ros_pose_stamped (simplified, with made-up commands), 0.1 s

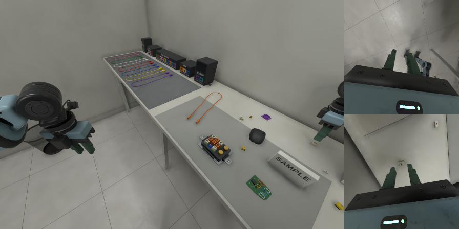R 522 -613 50, -14 -7 -99, -46 89 0, 32. L 440 298 80, -1 0 -100, 0 -100 0, 30. Base. Head 0 43. Camera 215 0 458, 73 0 -68, 0 -100 0
right_pose: {position: {x: 0.5219, y: -0.6129, z: 0.0496}, orientation: {x: 0.238, y: -0.968, z: 0.018, w: 0.078}}
right_gripper: {position: 0.0321}
left_pose: {position: {x: 0.4403, y: 0.2979, z: 0.0803}, orientation: {x: 1.000, y: 0.000, z: -0.006, w: 0.002}}
left_gripper: {position: 0.0300}
base: {forward: 0.0000, left: 0.0000, turn_left: 0.000}
head: {pan: -0.001, tilt: 0.751}

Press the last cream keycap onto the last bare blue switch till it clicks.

right_pose: {position: {x: 0.5219, y: -0.6129, z: 0.0526}, orientation: {x: 0.238, y: -0.968, z: 0.018, w: 0.077}}
left_pose: {position: {x: 0.4403, y: 0.2979, z: 0.0802}, orientation: {x: 1.000, y: 0.000, z: -0.006, w: 0.002}}
base: {forward: 0.0001, left: 0.0000, turn_left: 0.000}
head: {pan: -0.001, tilt: 0.750}
